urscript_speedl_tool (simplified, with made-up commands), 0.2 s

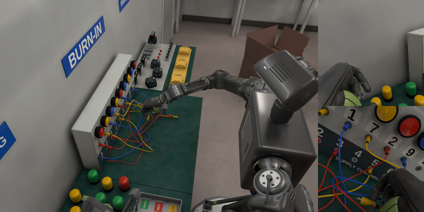R -49 923 930, -15 99 -5, -94 -13 32, 0, tips 18 36 106, 19 56 108, 7 45 62, -10 42 56, -22 41 51. L -194 792 391, -12 83 54, 91 31 -27, 10, tips 18 -30 106, 18 -65 108, 6 -44 74, -10 -40 67, -21 -39 59. Base. Camera 1030, 0 67 74, 100 -1 0

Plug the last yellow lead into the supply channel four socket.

right: speedl(in_tool([0.039, 0.003, -0.014, -0.07, 0.22, 0.65]), a=5)
right: rq_move(255)
right: set_thumb([0.000, 0.000, 0.000])
right: set_index([0.000, 0.000, 0.000])
right: set_middle([0.000, 0.000, 0.000])
right: set_ring([0.000, 0.000, 0.000])
right: set_little([0.000, 0.000, 0.000])
left: speedl(in_tool([0.000, 0.000, 0.000, 0.00, 0.00, 0.00]), a=5)
left: rq_move(229)
left: set_thumb([0.000, 0.000, 0.000])
left: set_index([0.000, 0.000, 0.000])
left: set_middle([0.000, 0.000, 0.000])
left: set_ring([0.000, 0.000, 0.000])
left: set_little([0.000, 0.000, 0.000])
set_base([0.000, 0.000, 0.00])
